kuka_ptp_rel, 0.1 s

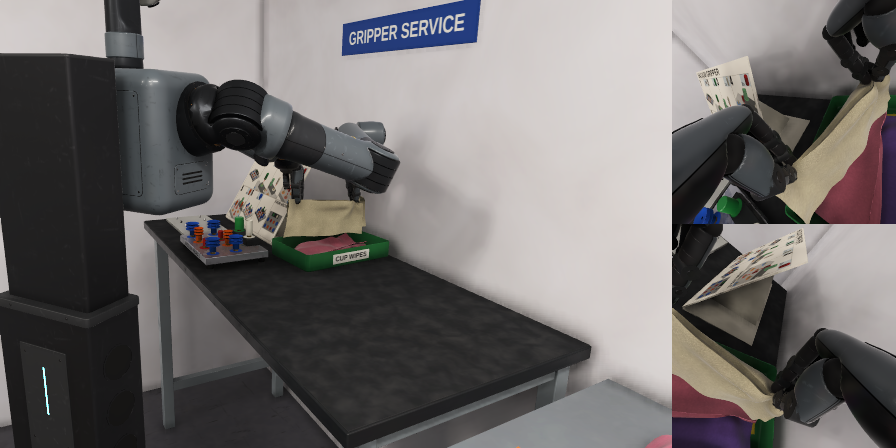R joints 49 52 -39 86 67 -59 -6, 706 -222 177, 9 -5 -100, 78 63 4, 0, tips 15 36 122, 24 48 124, 6 48 121, -14 43 56. L joints 91 27 -93 96 51 -80 117, 602 -85 175, 8 -7 -99, -94 -33 -5, 0, tips 18 -37 122, 24 -52 125, 6 -48 124, -14 -42 56. Torso joints 722. Base. Camera -701 -720 452, 90 36 -24, 37 -93 4

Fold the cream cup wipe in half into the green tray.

R: PTP_REL {A1 1.41, A2 -1.62, A3 -0.60, A4 -2.68, A5 1.08, A6 0.27, A7 -3.51}
L: PTP_REL {A1 0.03, A2 -0.32, A3 -0.57, A4 -0.20, A5 -0.42, A6 -0.67, A7 2.69}
SET_torso({t1 1.9})
